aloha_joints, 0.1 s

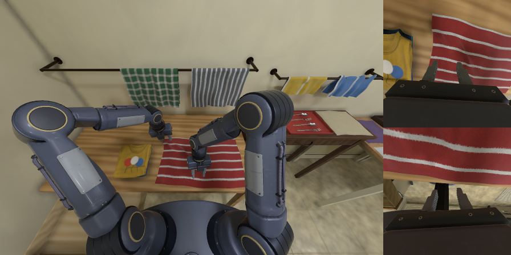R joints -34 46 -8 114 -5 45 25, 306 -35 926, -30 -1 -95, 16 -99 -4, 44. L joints 16 37 32 102 -46 50 46, 488 151 993, 12 -10 -99, 9 -99 11, 44. Torso joints 586. Base. Head 0 49. Camera 51 1 1597, 66 0 -75, 0 -100 0
[0.277, 0.640, 0.555, 1.788, -0.797, 0.878, 0.802, 0.40, -0.587, 0.798, -0.142, 1.997, -0.093, 0.789, 0.428, 0.40, 0.586, 0.000, 0.000, 0.000, 0.000, 0.851]

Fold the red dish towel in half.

[0.187, 0.743, 0.546, 1.667, -0.812, 0.937, 0.786, 0.40, -0.568, 0.815, -0.147, 1.992, -0.070, 0.793, 0.444, 0.40, 0.586, 0.000, 0.000, 0.000, -0.002, 0.851]
